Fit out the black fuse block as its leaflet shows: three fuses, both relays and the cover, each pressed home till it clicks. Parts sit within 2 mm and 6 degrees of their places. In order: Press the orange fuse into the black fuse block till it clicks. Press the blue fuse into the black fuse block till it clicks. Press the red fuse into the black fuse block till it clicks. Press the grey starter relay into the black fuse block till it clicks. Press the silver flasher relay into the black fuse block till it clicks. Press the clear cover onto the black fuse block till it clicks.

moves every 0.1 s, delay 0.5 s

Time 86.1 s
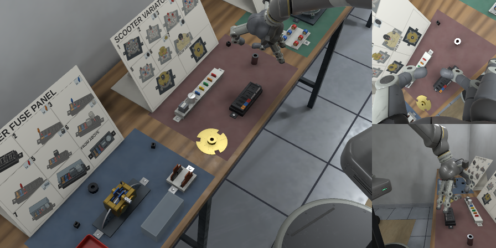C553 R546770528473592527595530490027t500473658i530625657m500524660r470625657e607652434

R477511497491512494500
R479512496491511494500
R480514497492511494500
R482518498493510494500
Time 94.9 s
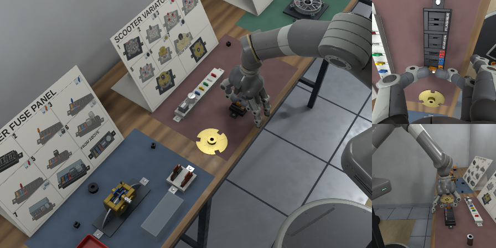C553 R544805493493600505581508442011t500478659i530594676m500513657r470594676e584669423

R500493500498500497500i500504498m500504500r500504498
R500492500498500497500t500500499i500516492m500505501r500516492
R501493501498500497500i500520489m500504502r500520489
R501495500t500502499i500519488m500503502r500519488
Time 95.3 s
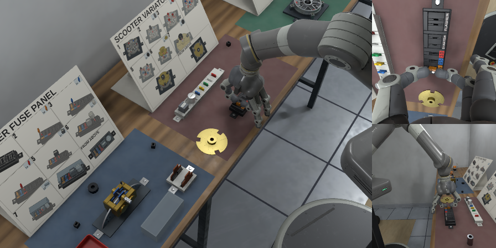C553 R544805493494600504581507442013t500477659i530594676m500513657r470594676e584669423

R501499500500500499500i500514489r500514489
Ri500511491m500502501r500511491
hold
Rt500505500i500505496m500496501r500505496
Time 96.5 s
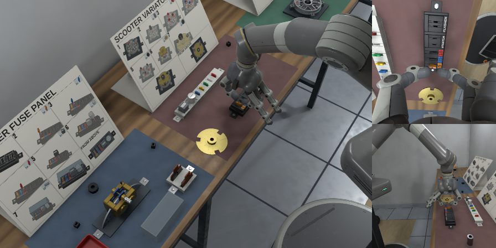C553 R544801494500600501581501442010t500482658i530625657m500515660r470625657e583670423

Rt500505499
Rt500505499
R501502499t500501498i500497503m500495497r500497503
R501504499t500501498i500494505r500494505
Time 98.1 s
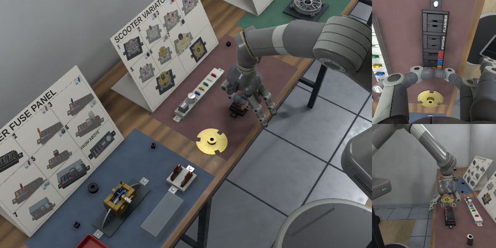C553 R544805494500600501581501442000t500488656i530612667m500508658r470612667e581672424

Rt500509497i500494503m500483492r500494503
R501506498t500503499i500503498m500491496r500503498
R501503498t500492502i500515491m500506501r500515491
R500502498t500485504i500516490m500516503r500516490
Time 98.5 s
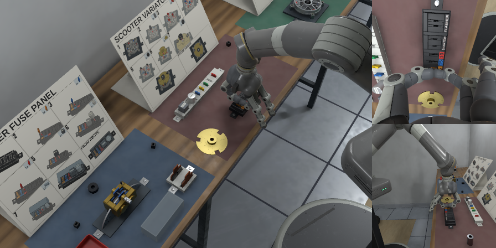C553 R544805494499600501581501442000t500490655i530605671m500506657r470605671e581672424

R500499499t500485504i500515489m500517503r500515489
R499493500t500485505i500507494m500515503r500507494
R495488501t500488503i500507494r500507494
R482485506499500499500t500496500i500506495m500502500r500506495
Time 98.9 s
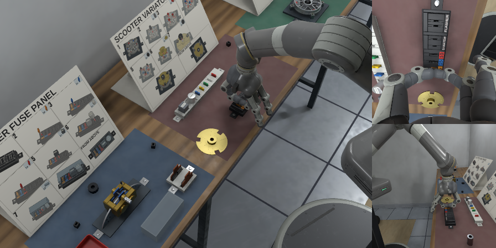C553 R544805494499600501581501442000t500489655i530603673m500506657r470603673e582672424

R469487513t500501499i500505496r500505496
R459493518499500499500i500505496m500499500r500505496
R456498518499500498500i500505496r500505496
R457500518i500505495r500505495
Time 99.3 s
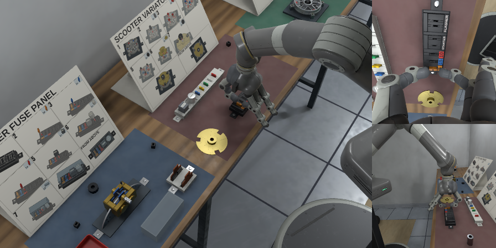C553 R543802494500600501581501442028t500473659i530616664m500525660r470616664e582671423

R459503517499500500500
R465508514499500500500i500504496r500504496
R473514511
R484518506500500501500
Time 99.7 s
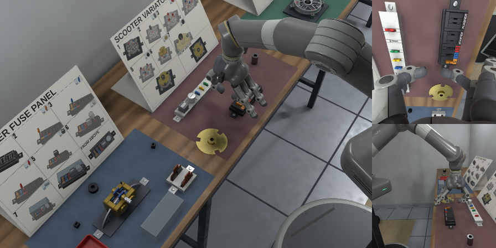C553 R526798501503600499581497442028t500473658i530621660m500524660r470621660e575680428

R495518501500500501500
R500514499i500505496r500505496
R501509499
Ri500503497r500503497
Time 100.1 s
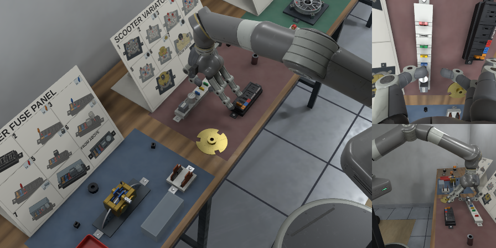C553 R510801508505600498581495442028t500473658i530621660m500524660r470621660e568695438

hold
hold
hold
R501501499t500504500m500496500
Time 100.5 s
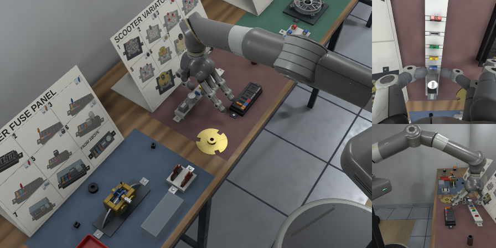C553 R508807509504600497581495442027t500473658i530624658m500524660r470624658e567699440

Rt500505500m500495500
Rm500495500
Rt500504500m500495500
Rt500503500m500495500
Rt500503500m500495500
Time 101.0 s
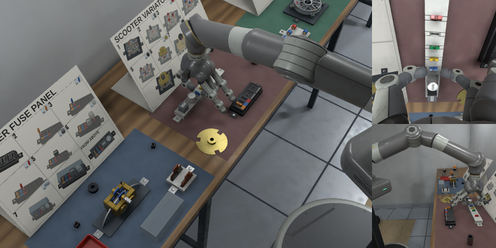C553 R508807509504600497581495442026t500474658i530625656m500524660r470625656e567699440

Rt500504500m500495500
Rt500504500m500495500
Rt500501498i500499501m500497498r500499501
Rt500505496i500494505m500489494r500494505
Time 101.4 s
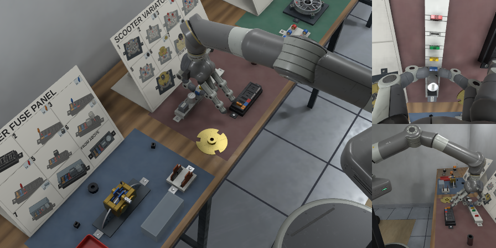C553 R508808509504600497581495442015t500479658i530625656m500517660r470625656e567699440

Rt500509493i500493506m500483489r500493506
Rt500512493i500493506m500481488r500493506
R501499499t500513493i500492506m500480488r500492506
R501492499i500492506r500492506
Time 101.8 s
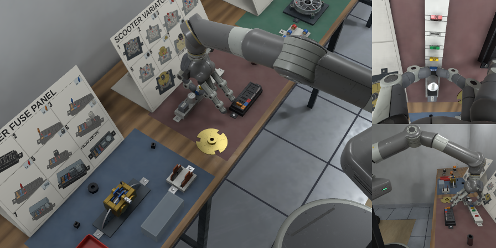C553 R508807509504600497581495442011t500481659i530625656m500515661r470625656e567699440

R503483498i500492506r500492506
R513478495501500501500i500492505r500492505
R525478492501500502500i500492505r500492505
R538484488502500502500i500492505r500492505
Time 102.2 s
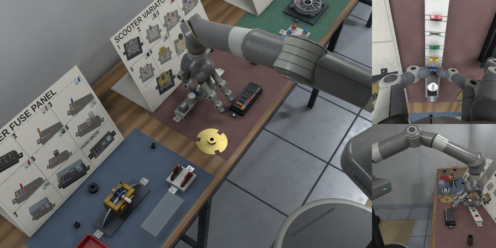C553 R508807509504600497581495442011t500480658i530617663m500515660r470617663e567699440

R546491486502500502500i500492505r500492505
R548497484502500503500
R547499484502500503500
R544502486502500502500
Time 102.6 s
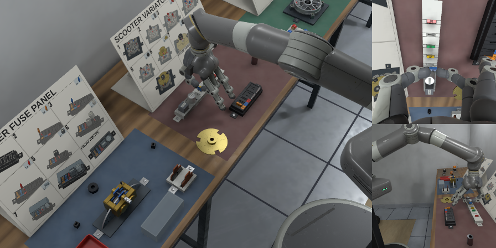C553 R514799507502600498581497442011t500480659i530607670m500514660r470607670e570690435

R538505488502500502500
R527510491
R516512495501500500500
R507508497
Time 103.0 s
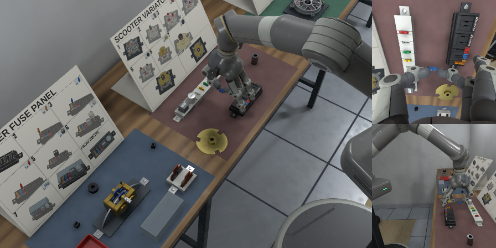C553 R534797501497600502581504442011t500480659i530599675m500514660r470599675e581673426

hold
R501500499
hold
hold
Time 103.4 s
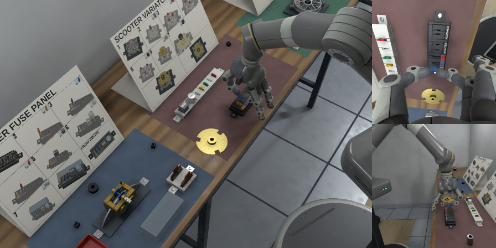C553 R546800497494600504581507442011t500480659i530599675m500514660r470599675e586667425

R501500499
R501501499
R501503499499500499500
R500505500
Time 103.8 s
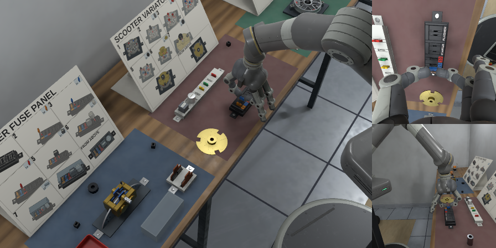C553 R546801497495600504581507442011t500480659i530599675m500514660r470599675e586667425

R500506500
R501506499
R501506499
R501506499
R501508499
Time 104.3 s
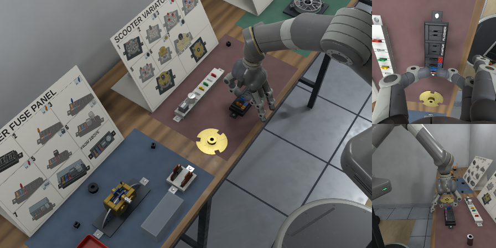C553 R546802497496600503581505442011t500480659i530599675m500514660r470599675e585668425

R501510498
R501512498
R501511499
R501508499
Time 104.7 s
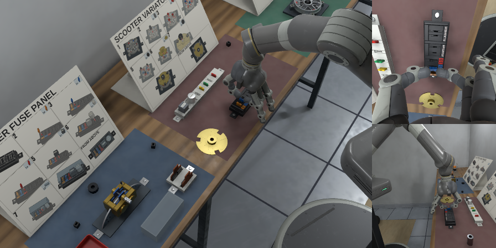C553 R546803497496600503581506442011t500480659i530599675m500514660r470599675e584669426

hold
hold
R501506498t500507497m500489496
R501503498t500500501m500499500
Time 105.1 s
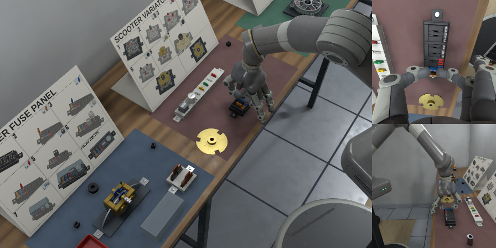C553 R546805497495600504581506442011t500480658i530599675m500515659r470599675e583670426

R501501498t500498500m500501500
R500499499t500497500m500503500
R499493500t500496500m500505500
R497487504t500494499i500507496m500508500r500507496
R489485516499500499500t500496499i500514491r500514491
R480487529498500497500i500515491m500505501r500515491
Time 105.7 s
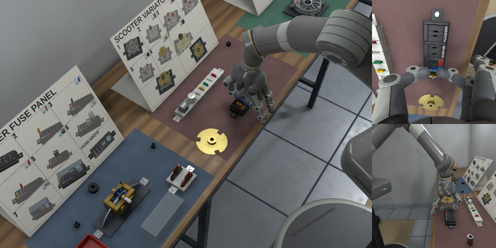C553 R546805497496600503581506442011t500480658i530599675m500515659r470599675e584670426

R474493537498500497500t500499500i500514490r500514490
R472498540498500497500i500513490r500513490
R473500540498500498500i500510492r500510492
R474503537499500498500
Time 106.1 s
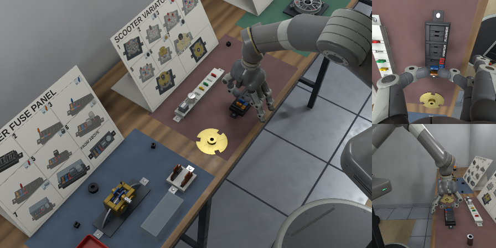C553 R544800501496600503581505442024t500474658i530605672m500522659r470605672e584670427

R478508532499500499500i500503497
R483513525499500499500r500501499
R490517515
R496519505i500503497
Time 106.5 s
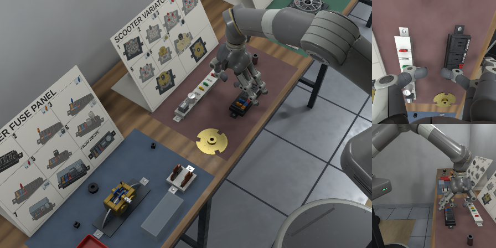C553 R533798516501600500581499442027t500473657i530620661m500524660r470620661e575683440

R500514499
R501509499i500505496r500502498
hold
Ri500503497
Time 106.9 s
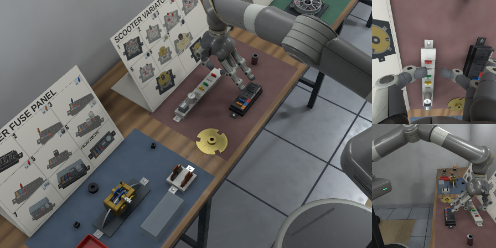C553 R524802530505600497581494442027t500473658i530622660m500524660r470624658e571696452

hold
hold
Rt500504500m500496500r500502498
Rt500505500i500499500m500495500
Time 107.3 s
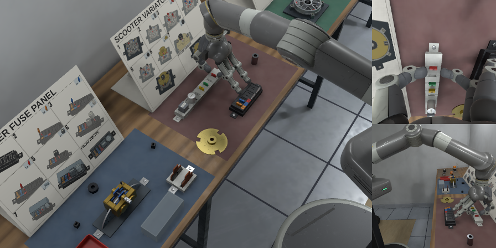C553 R524807530504600497581495442027t500473658i530624658m500524660r470623659e571699453

Rm500495500
Rt500504500m500495500
Ri500501500m500495500
Rt500503500m500495500
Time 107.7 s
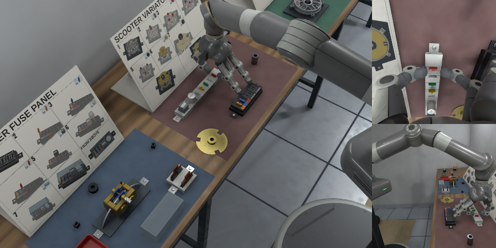C553 R524807530504600497581495442026t500474658i530625656m500523660r470623659e571698453

Rt500503500m500495500
Rt500504500m500495500
Rt500501499i500499501m500496498
Rt500505496i500496503m500489493r500499500
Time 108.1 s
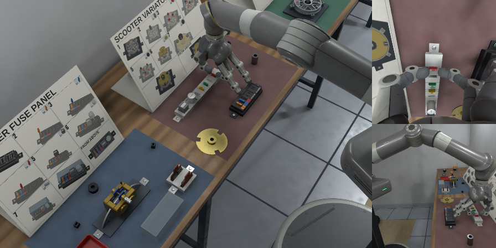C553 R524807530504600498581495442015t500479658i530625656m500517660r470622660e571698453

Rt500510494i500493506m500483489r500496503
Rt500512493i500492506m500481488r500493506
R501499499t500513493i500492506m500480488r500494505
R501493499i500492506r500495503
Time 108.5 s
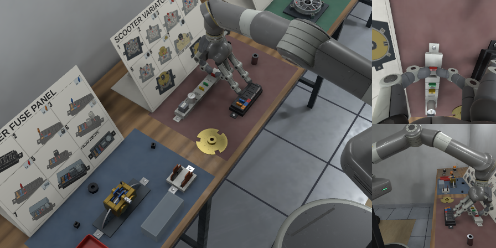C553 R524807530504600498581495442011t500480659i530625657m500514661r470622660e571698453

R502485497i500492505r500496503
R509478490501500501500t500514492i500492505r500498501
R517477481501500502500i500492505r500501499
R525483471502500502500i500492505
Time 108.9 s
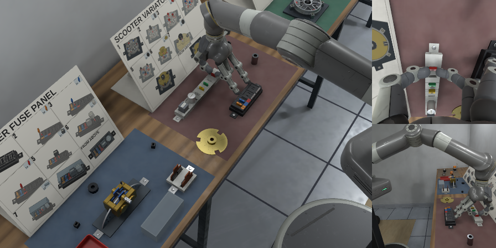C553 R524807530504600497581495442011t500479659i530616664m500514660r470613666e571698452

R531492465502500502500i500492505r500497502
R532497463502500503500i500492504r500495503
R533499463502500503500
R530502466502500502500
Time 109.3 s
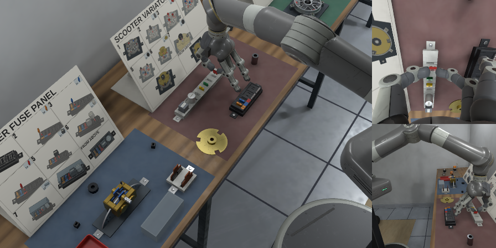C553 R527799526502600498581497442011t500479659i530607670m500513660r470608670e573689447

R526506470502500502500i500497501m500481489r500498501
R518510479
R511511488
R505508495r500498501
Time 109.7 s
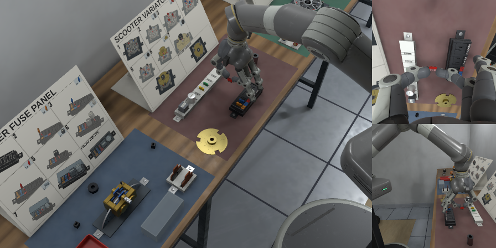C553 R542797509496600503581504442011t500479659i530597675m500513660r470604673e582673433

hold
hold
R501500499
Rt500514491r500498501
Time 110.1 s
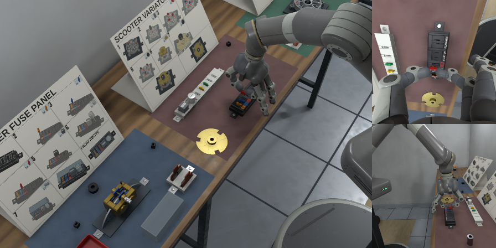C553 R549800501495600504581507442010t500480659i530595676m500514661r470602673e586667427

R501502499501500501500
R501504498502500502500
R501505498
R501505499500500501500
R501506499
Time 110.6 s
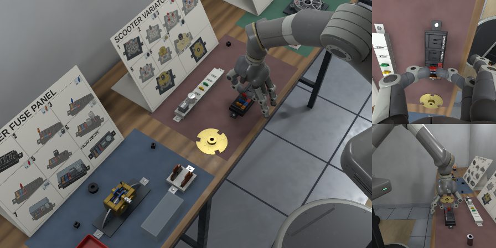C553 R549801501495600504581506442010t500480659i530594676m500514661r470601674e586667427

R501506499
R501507499
R501509499
R501510499
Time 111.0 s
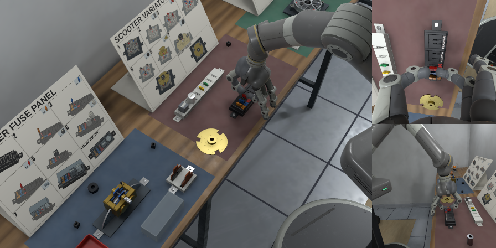C553 R549802501493600505581508442010t500480659i530594676m500514661r470599675e586667428

R500511499
R500510499
hold
Rt500513493r500499500
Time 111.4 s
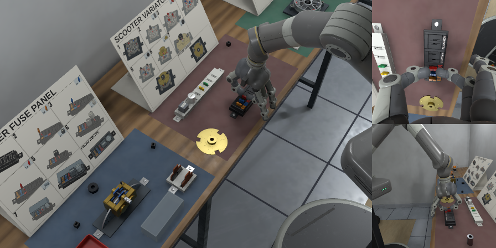C553 R549804501493600505581509442011t500480658i530594676m500515661r470599675e586668429

hold
R501507498t500510495m500484492
R501505498t500504499m500494498r500501500
R501503498t500499500m500501500
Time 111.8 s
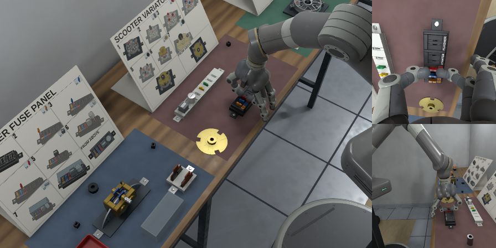C553 R549805501493600505581509442011t500480658i530594676m500514659r470598675e585668429

R501501498t500498500m500502500
R500499498t500496500m500504500
R499492498t500495500m500505501
R494486498498500500500t500490500i500514493m500512500r500512492
R479484496494500501500t500493500i500520489r500519488
R463487494490500502500i500522486m500508500r500519487
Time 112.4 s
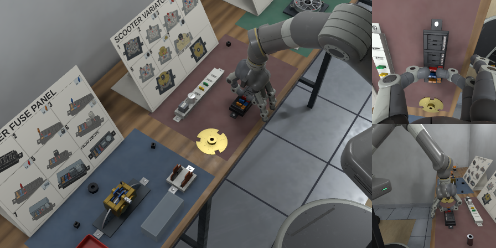C553 R549805501493600505581509442012t500479658i530594676m500515659r470599675e585668429

R454493492487499502500i500516489r500513490
R451498492485499502500i500511491
R450500492485500503500i500507495r500505496
R450501491485500503500
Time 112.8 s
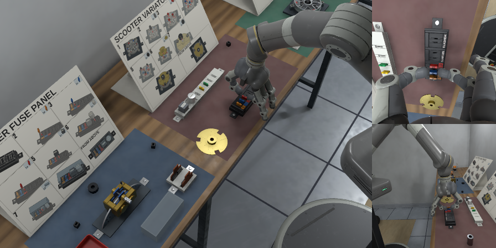C553 R545800500492600501581507441030t500471658i530606671m500525660r470609669e586668429

R451502491485499504500i500504497r500505496
R453504492486499504500i500502498r500505496
R458508492488500503500
R465513493489500503500
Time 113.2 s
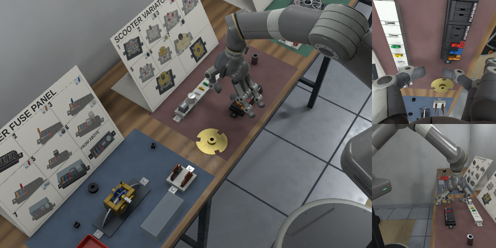C553 R523798496490597480581496442035t500469658i530621660m500528660r470618663e579677438

R479518495493500503500i500503497
R492520498r500502498
R499516498499501502500
R501510499
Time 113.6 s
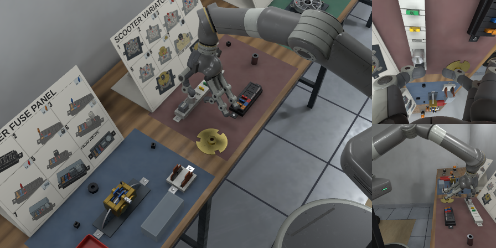C553 R504798493488592462582488444035t500469658i530624658m500528660r470623658e573693451

R502506500r500503497
hold
R501500498
hold
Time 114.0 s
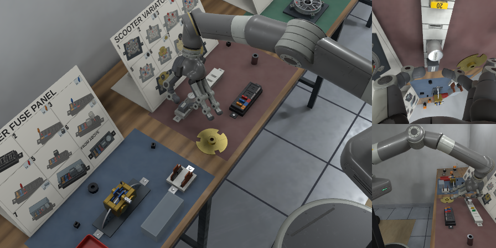C553 R495805491486588455582485445035t500469658i530622659m500528660r470623659e570703457

Rt500505500i500503498m500496501r500502498
hold
Rt500505500m500495500
Rt500504500m500495500
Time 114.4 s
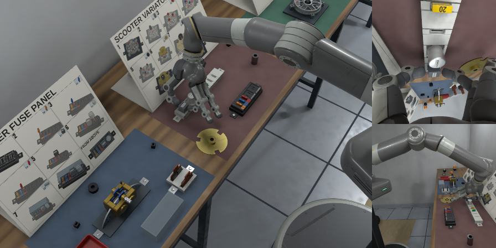C553 R496807492485588454582485445035t500469658i530622659m500528660r470623659e570704457

Rm500495500
Rt500503500m500495500
Rt500502498i500499501m500493497
Rt500512493i500494505m500479487r500499500
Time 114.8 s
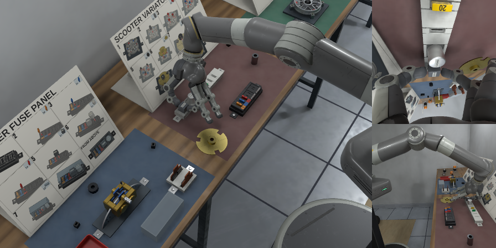C553 R495807491485588454582486445028t500473658i530624657m500524660r470622660e570704457

Rt500520487i500493506m500467476r500496503
Rt500523486i500492506m500465475r500493505
R501499499t500524486i500492506m500465477r500494504
R501492499i500492506r500496502
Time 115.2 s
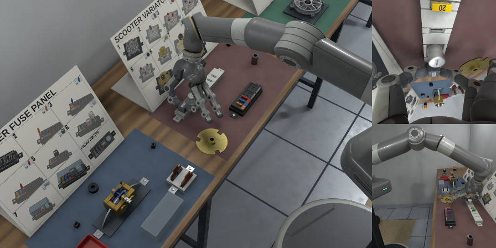C553 R496807491485588454582486445022t500475658i530624657m500520660r470621660e570703457

R503484499t500524485i500492505
R511478501i500492505m500465476r500502499
R521477504501500500500i500492505
R534483508501500501500i500492505
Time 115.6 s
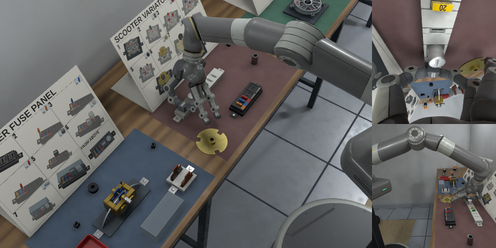C553 R495807491485588454582485445019t500476658i530614665m500519659r470608670e570704457

R543491510501501501500i500492505
R547496512501501501500i500492504e512483505
R548498511501500501500e511486506
R548499511501500501500
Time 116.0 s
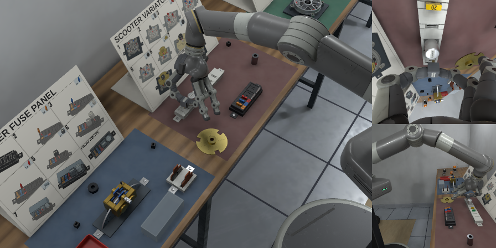C553 R500799493485588455582486444019t500476658i530606670m500519659r470606672e573695455

R548500511501501501500
R547500512
R546500511501500500500
R542503510501500501500
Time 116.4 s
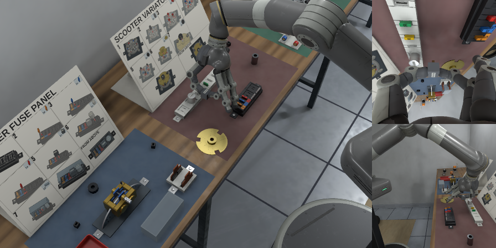C553 R520796498482588457582489443019t500476658i530597676m500519659r470608670e580683454

R536506508501501501500
R525510506
R514511503
R506508500
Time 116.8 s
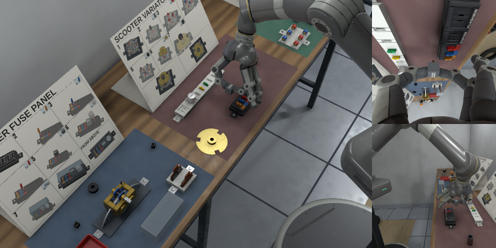C553 R540796503479589459581492442019t500476658i530596676m500519659r470608670e588674457

hold
hold
hold
hold
